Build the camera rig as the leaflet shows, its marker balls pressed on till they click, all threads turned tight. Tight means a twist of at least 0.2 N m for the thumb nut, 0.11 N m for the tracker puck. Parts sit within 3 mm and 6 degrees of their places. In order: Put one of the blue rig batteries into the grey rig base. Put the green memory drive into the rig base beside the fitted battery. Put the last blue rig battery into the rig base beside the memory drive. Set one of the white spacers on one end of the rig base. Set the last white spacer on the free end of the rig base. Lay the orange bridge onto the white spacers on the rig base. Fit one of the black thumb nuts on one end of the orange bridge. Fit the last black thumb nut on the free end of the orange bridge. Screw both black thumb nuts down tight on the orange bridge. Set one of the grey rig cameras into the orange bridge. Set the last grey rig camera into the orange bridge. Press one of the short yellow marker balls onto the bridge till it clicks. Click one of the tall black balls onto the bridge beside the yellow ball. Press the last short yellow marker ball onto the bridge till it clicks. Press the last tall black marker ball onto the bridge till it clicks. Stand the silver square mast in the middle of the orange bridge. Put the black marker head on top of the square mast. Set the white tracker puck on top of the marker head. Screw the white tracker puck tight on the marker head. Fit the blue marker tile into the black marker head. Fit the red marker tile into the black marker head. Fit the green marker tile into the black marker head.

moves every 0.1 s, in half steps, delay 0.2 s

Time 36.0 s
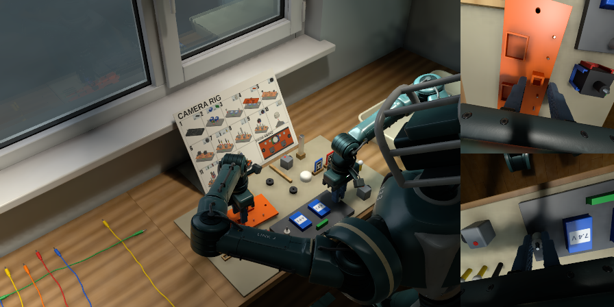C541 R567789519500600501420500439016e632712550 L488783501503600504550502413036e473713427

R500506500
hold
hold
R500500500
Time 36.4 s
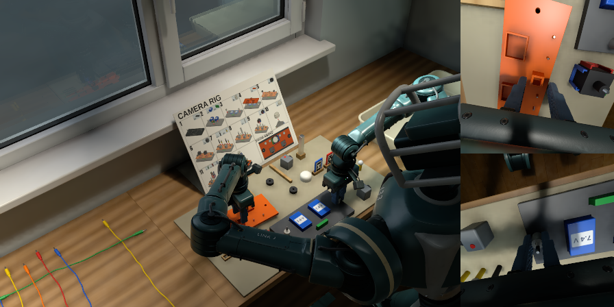C541 R567790519500600501420500439016e631713551 L488783501503600504550502413036e473713427

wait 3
R500500500500500500514 L500508500
L500516500
L500528498
L500536498
L500534500
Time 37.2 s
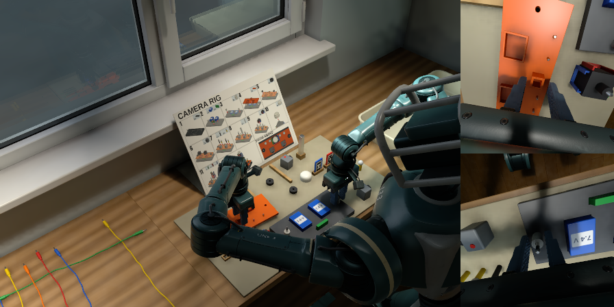C541 R567790519500600501420500439030e631713551 L488787500503600504550502413036e473715427

L500522500500500500477
L500510500
hold
hold
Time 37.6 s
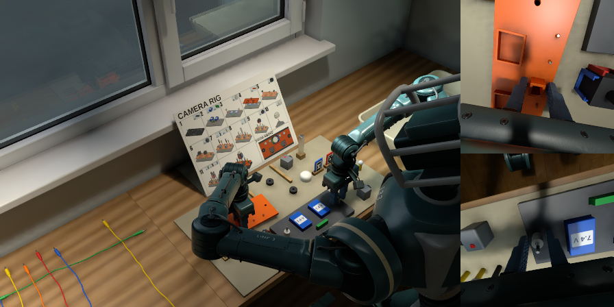C541 R567790519500600501420500439030e631713551 L488792500503600504550501413022e473717428

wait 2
R500498500 L500496500
R500484500 L502480500500512502500
R502468502 L505458503500528502500
R502450509500498500500 L518438504502560502500e502466500
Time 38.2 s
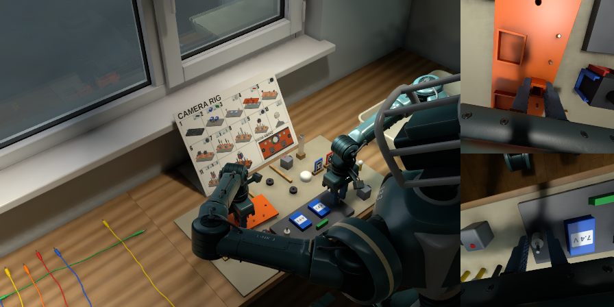C541 R567789519500600501420500439030e632712551 L488790500503600503547501412022e473717428

R506440522500496500511 L534426505504590503500
R513446556500492500500 L549436508503606505500
R518458592500488500500 L561454511501612504500
R522472613500484500500 L565476509501612504500e512490531
